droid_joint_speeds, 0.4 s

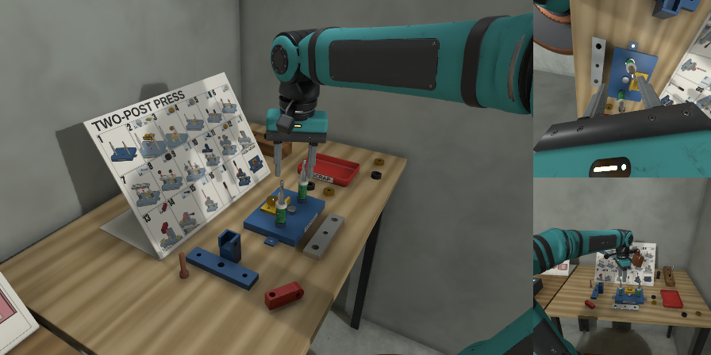R joints 43 -20 120 0 80 38, 347 -266 161, 0 -1 -100, 99 17 0, 52. Camera 245 383 530, 20 -84 -51, -97 -24 1

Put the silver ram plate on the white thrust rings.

[0.25, -0.09, 0.35, 0.01, -0.26, 0.34, 0.52]
